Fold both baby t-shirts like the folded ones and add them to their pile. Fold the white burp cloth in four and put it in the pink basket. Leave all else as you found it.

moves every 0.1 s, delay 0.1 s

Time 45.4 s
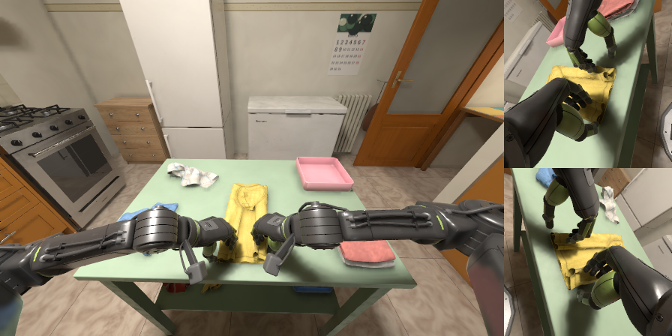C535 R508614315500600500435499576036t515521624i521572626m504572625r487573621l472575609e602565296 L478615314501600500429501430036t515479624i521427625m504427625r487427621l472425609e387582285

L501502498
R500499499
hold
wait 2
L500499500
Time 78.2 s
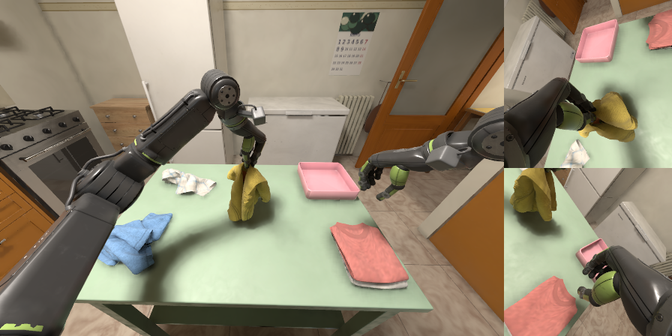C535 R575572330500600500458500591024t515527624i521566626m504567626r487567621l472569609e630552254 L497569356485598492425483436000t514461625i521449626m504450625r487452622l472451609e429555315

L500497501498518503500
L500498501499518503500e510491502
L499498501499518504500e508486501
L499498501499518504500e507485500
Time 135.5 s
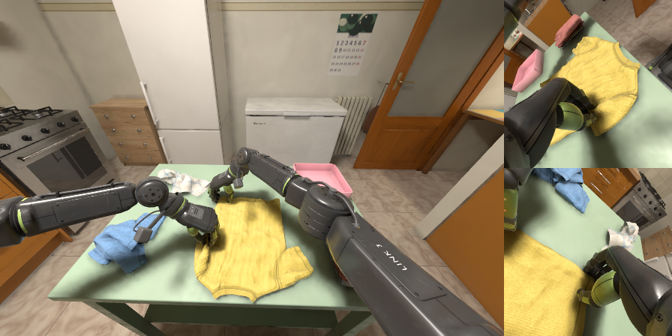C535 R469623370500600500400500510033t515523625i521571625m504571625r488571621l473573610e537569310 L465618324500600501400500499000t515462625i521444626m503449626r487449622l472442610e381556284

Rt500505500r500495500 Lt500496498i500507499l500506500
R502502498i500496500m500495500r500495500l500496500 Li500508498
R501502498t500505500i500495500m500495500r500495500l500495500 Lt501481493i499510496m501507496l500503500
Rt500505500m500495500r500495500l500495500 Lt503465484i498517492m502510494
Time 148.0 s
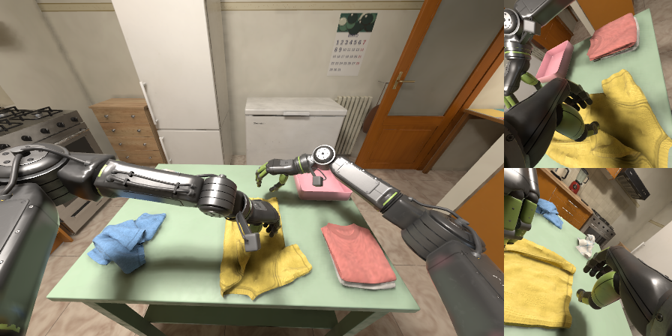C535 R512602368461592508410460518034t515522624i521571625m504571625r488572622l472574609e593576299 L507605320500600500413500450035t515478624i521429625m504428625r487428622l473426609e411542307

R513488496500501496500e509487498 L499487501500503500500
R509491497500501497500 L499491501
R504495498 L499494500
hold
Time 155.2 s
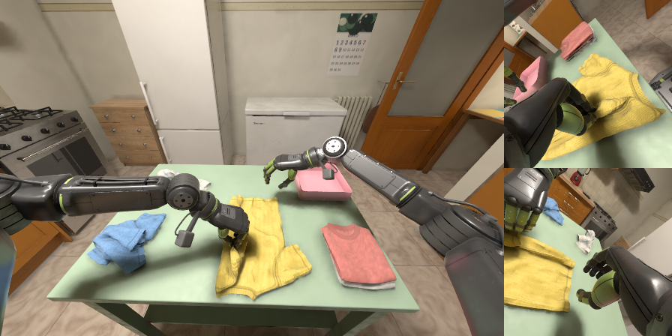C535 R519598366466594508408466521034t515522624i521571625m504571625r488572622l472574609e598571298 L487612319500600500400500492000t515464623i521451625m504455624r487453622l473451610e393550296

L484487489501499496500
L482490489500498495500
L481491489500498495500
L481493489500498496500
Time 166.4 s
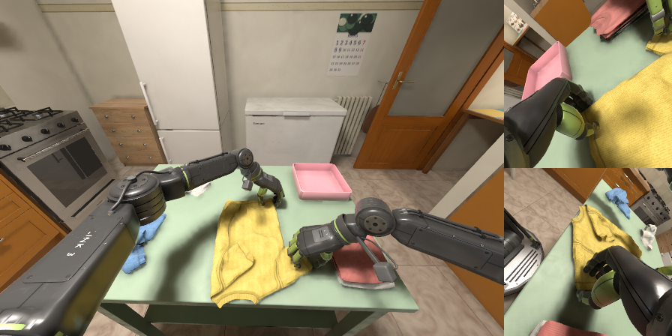C535 R537622309500600500400500507034t515522624i521571625m504571625r488572622l472574609e624570268 L516622366500600500400500496034t515478625i521429625m504429625r488429622l473426609e439565315

R499501499 L499502499
R499501499 L499502499
R499502499 L499502499
R499502499 Lt500499499
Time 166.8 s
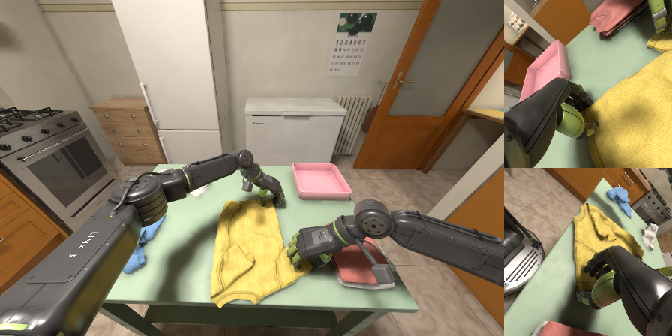C535 R537623309500600500400501507034t515522624i521571625m504571625r488572622l472574609e624570268 L516623366500600500400500495034t515478625i521429625m504429625r488429622l473426609e439565315

R499502500 L499502499
R500502500
hold
Ri500501501m500501501 Lt501499500
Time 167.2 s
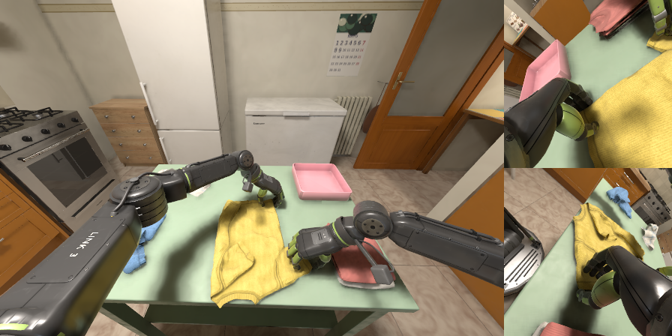C535 R537624309500600500400500507034t515522624i521570625m504571625r488572622l472574609e624570268 L516623366500600500400500495034t515478624i521429625m504429625r488429622l473426609e440566316

hold
Ri500502501
hold
Lt501498500
Rt500504500i500495500m500495500r500494500l500495500 L499502499t500496500i500504500m500505500r500505500l500505500
hold
R500501499t500504500i500494500m500495500r500494500l500495500 Li500505500m500505500r500505500l500505500
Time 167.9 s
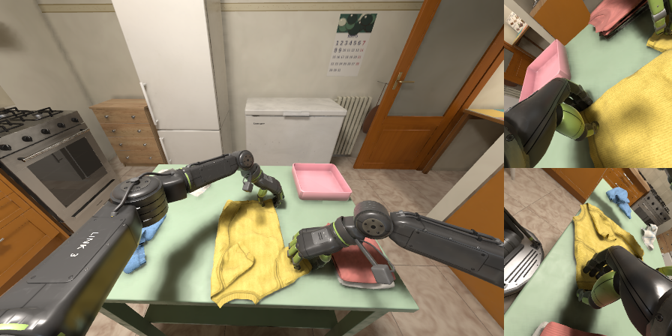C535 R537623309500600500400500507031t515524624i521569626m504569625r488569622l472571609e624570268 L516623366500600500400500495031t515477624i521431625m504431625r488431622l472429609e440566316

Rt500504500i500494500m500495500r500494500l500495500 Lt500496500i500505500m500505500r500505500l500505500
Ri500494500m500495500r500494500l500495500 Lt500496500i500505500m500505500r500505500l500505500
R500502499t500503501i500494500m500495500r500494500l500495500 L499501499t500501500i500505500m500505500r500505500l500505500
Rt500503501i500493500m500495500r500494500l500495500 Li500505500m500505500r500505500l500505500
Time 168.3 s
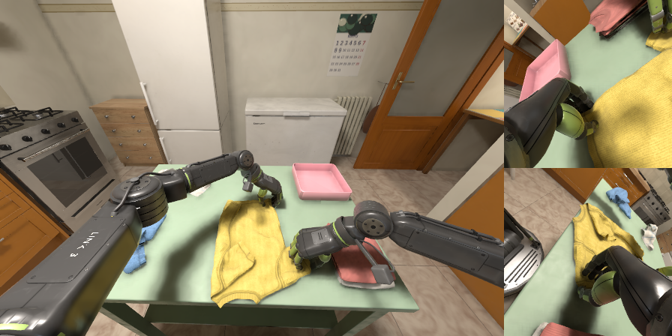C535 R537623309500600500400500507020t515528624i521563626m504563625r488562622l472565609e624570268 L516623366500600500400500495023t515475624i521437625m504437625r488437622l472435609e440566316

Rt500504500i500493500m500495500r500494500l500495500 Li500505500m500505500r500505500l500505500
R501502499t500506500i500493500m500495500r500494500l501495500 L499502499i500505500m500505500r500506500l500505500
R501501499t500507499i500492499m500494499r500494499l501495500 Li500505500m500506500r500506500l500505500
Ri500492499m500494500r500494499l500495500 Li500505500m500506500r500506500l500505500
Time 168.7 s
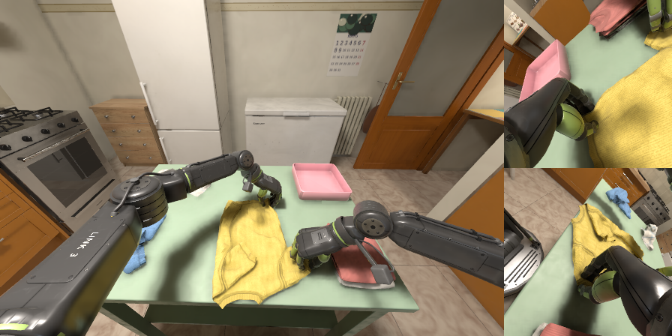C535 R537623309500600500400500507009t515533625i521556626m504557626r488555622l472559609e624570268 L516623366500600500400500495018t514476624i521443626m504443626r488444622l472441609e440566316

Rt500506500i500493499m500495500r500494500l500495500 Li500506500m500506500r500506500l500505500
R500502499i500494498m500495500r500495500l500495500 Li500506500m500506500r500506500l500505500
Rt500506500m500494500l500495500 Li500506499m500506500l500505500
Rt500507500i499498500m500494500l500495500 Lt501491499i500505498m500503499l501505500
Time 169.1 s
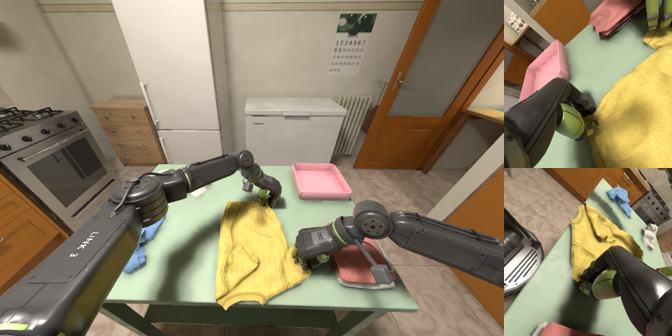C535 R537623309500600500400500507000t515536625i522550626m504551626r487548622l472553609e624570268 L516623366500600500400500495011t514476624i521449626m504451626r487451622l472447609e440566316

R501501499t502519493i498490496m500496497 Lt503474493i499512494m501506496
Rt504535484i497481492m501492495 Lt505460485i498518491m501509494
Rt507545473i497474486m502488492 Lt505461482i497519490m501510494
Rt507544474
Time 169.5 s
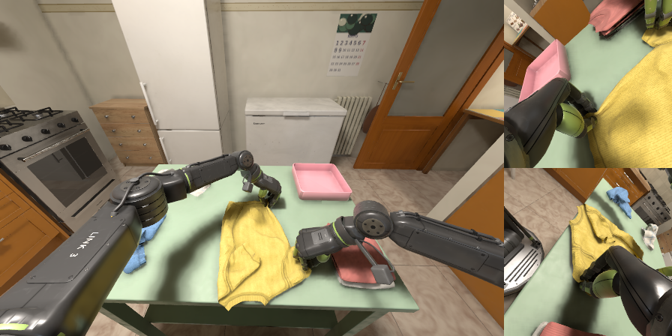C535 R537623309500600500400500507000t514538625i521551626m504549625r488547621l472549609e624570268 L516623366500600500400500495000t515467623i521453624m506454624r488452622l473451609e440566315

Rm502488494 Lt505463481i497522488m499511494
R500502499 Lt505463481
L499502499t505463481
Lt505462481
hold
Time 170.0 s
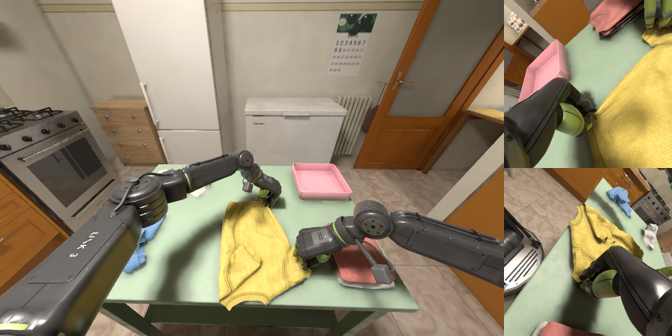C535 R537623309500600500400500507000t514540625i522551626m502548625r488547621l472549609e624570268 L516623366500600500400500495000t515466623i521452625m504454625r488452622l473451609e440566316

R499501499
Lt505462480
hold
R500502499
L499501499
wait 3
R499497499500500499500 L499500499500500498500
R498491499500499497500 L498498499500500496500
R494484499500498496500 L497496499500500494500
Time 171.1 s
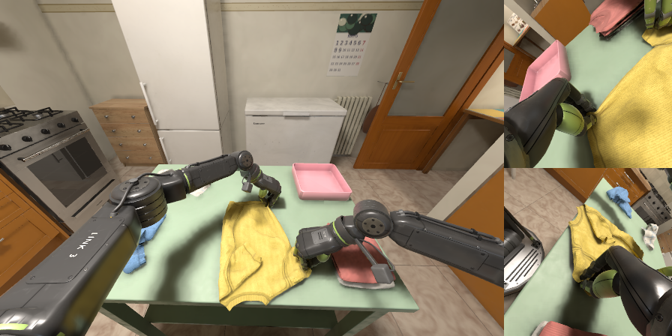C535 R537623309501600500400501507000t514540625i522552626m502548625r488547621l472549609e624570268 L516623366501600500400501495000t515465623i521452625m504454625r488452622l473451609e439566315

R491479499501497495500 L496494499500500493500
R488478498501497495500 L495493499500500493500
R486479498500497496500 L494492499501500493500
R483481499500497496500 L493493499501499493500
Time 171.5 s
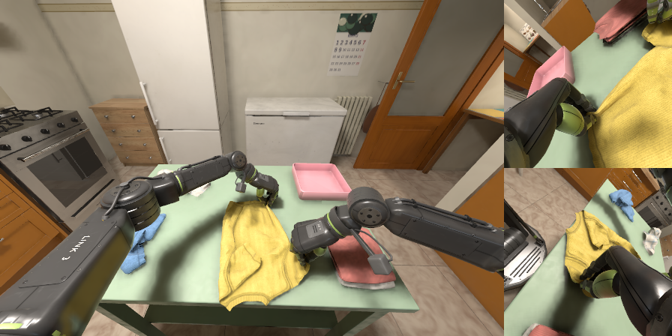C535 R534614308508600501400508503000t514540625i522552626m502548625r488547621l472549609e621568274 L515621366511599500401511496000t516465623i521451625m504454625r488452622l473451609e435568314

R481483499500497496500 L493494499500499493500
R480485499500497496500 L492495499500500493500
R479487499500497496500 L492495499500500493500
R477489499501498496500 L492495499500500494500
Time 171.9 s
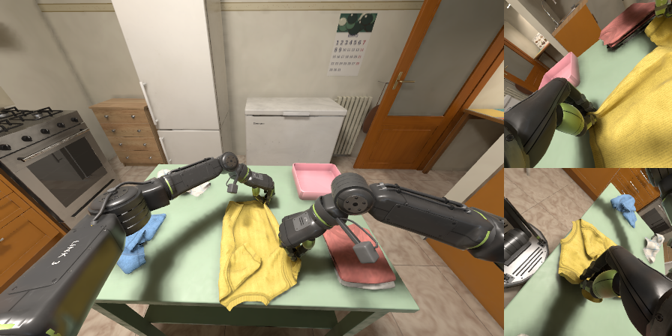C535 R526608308514599501401514498000t514540625i522552626m502548625r488547621l472549609e614566284 L512619366521598501402521495000t516465623i521451625m504454625r488452622l473451609e429571313

R476491499501498496500 L492496499500500494500
R476492499500497496500 L491496499501499494500
R476494499500497497500 L491497499501499494500
R476496498500497497500e474492520 L492497499500500494500
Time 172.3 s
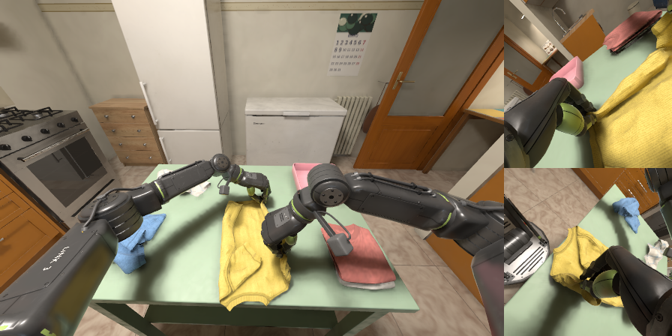C535 R516604308519598502402520494000t514540625i522552626m502548625r488547621l472549609e604564294 L509617366530595502405530494000t516465623i521451625m504454625r488452622l473451609e424574311

R476498499501498496500 L492498499500500494500
R476500499501498496500 L492499499500500494500
R476501499500497497500 L491498499501500493500e492506495
R476504498500497497500 L492500499500500493500
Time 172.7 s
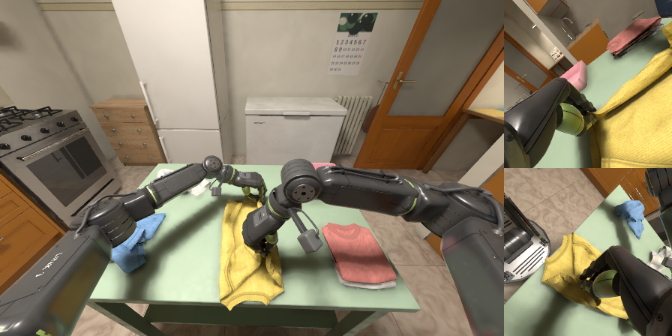C535 R507603308525597504404525491000t514540625i522552626m502548625r488547621l472549609e593560302 L506616366538592502408538494000t516465623i521451625m504454625r488452622l473451609e420577309

R477506498501497496500 L493501499500499493500
R478509499501497496500 L493502498500499494500
R479511499501497496500 L493501499501500493500
R481513499500497496500 L494502499500500493500
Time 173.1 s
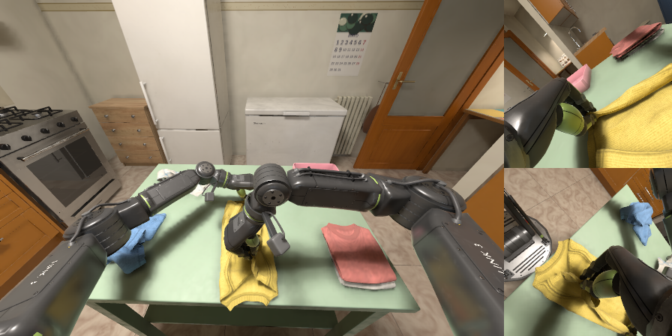C535 R497607308531595505406531487000t514540625i522552626m502548625r488547621l472549609e581560308 L503617366547588503412547494000t516465623i521451625m504454625r488452622l473451609e416581306

R484516499500497496500 L494504499500500493500
R487518499501497495500 L496505499501500492500
R491520498501497495500 L497506499501499492500
R495517498501497497500 L498504498500499494500
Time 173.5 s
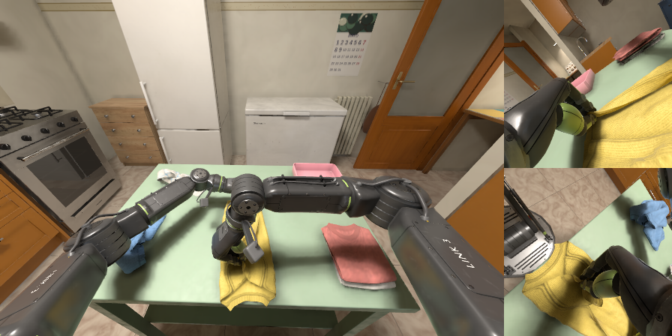C535 R491614308537593507409538483000t514540625i522552626m502548625r488547621l472549609e571563311 L502619366557582504418557494000t516464623i521451625m504454625r488452622l473451609e415587303

R498512499500498498500 L499503499500500496500
R500506499500499499500 L500501499500500498500
L501500499
hold
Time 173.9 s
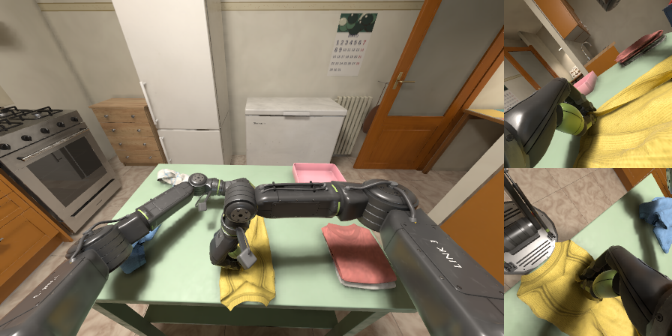C535 R490619308540591508411541480000t514540625i522552626m502548625r488547621l472549609e567565311 L501620366561579504421562494000t516464623i521451625m504454625r488452622l473451609e416591301

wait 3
L502499499
R501499499
hold
L501498499
hold
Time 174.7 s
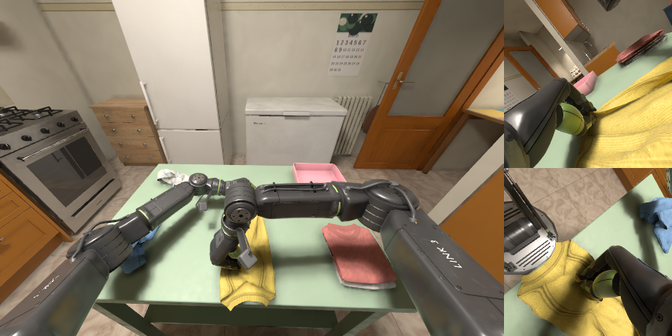C535 R490619308540591508411541480000t514540625i522552626m502548625r488547621l472549609e567565311 L501620366561579504421561494000t516464623i521451625m504454625r488452622l473451609e416591302

hold
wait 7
R499499499 L499499499
R498499499t505535482i497479490m503494496r500504501l499504501 L498498499t504469486i498518491m501506496r500497500l499496501
R497498499t502511494i499497497m501507500r499509501l498512501 L497497499t501489496i499500498m500491500r499489501l498487501
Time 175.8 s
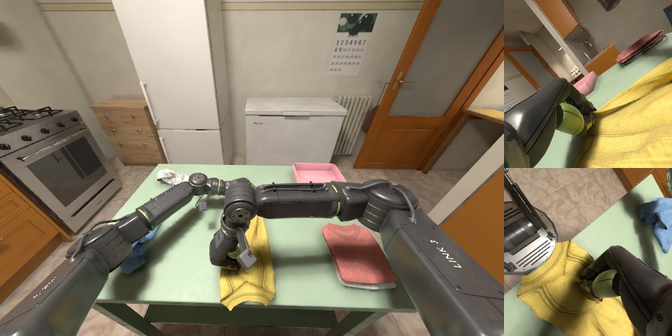C535 R489619308540591508411541480000t514540625i522552626m502548625r488547621l472549609e567565311 L501620366561579504421561494000t516464623i521451625m504454625r488452622l473451609e416591302

R497498499t501488499i499514500m500516500r499522500l499519501 L497497499t500508501i500483500m500480501r499480500l498479501
R497498499t500480500i499519499m500518500r500518500l500518500 L497497499t499515502m500478500r500477501l500479500
R497499499t501477501i499520499m501516500r501511499l501511499 L497497499t500519502i500479499m500482499r501486499l501488499
R497499499t500487501i500510499m501510500r501507500l501507499 L497497499t500511501i500489500m500491500l502494499
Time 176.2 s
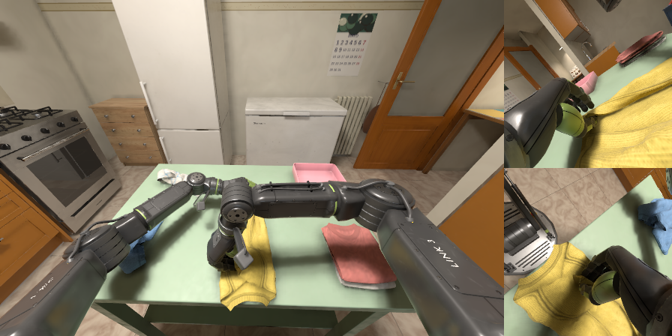C535 R488619308540591508411541480022t515529624i521566626m503565625r487567622l471568610e565565312 L500619366561579504421561494022t515472624i521436625m504434625r487431623l471430610e415591301

R497498499t500497500i500502500l501505499 L497496498t500503500i500495500m500497500
R495496499500500502500 L495495498t500501500
R493494499499501505500 L492493499
R491491499499502509500 L488490499
